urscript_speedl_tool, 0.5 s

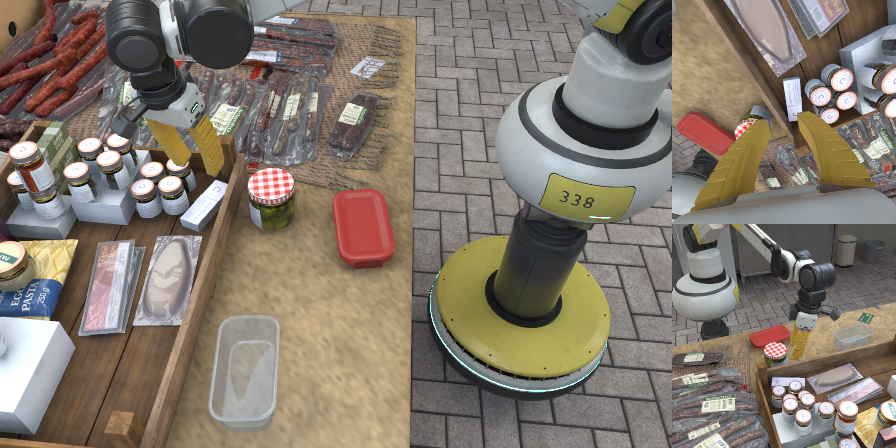R -225 616 705, 10 98 18, -92 2 40, 43. Camera 769, 0 73 68, 100 0 0

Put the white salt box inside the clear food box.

speedl(in_tool([0.085, 0.043, 0.105, 0.01, -0.03, 0.02]), a=5)
rq_move(158)
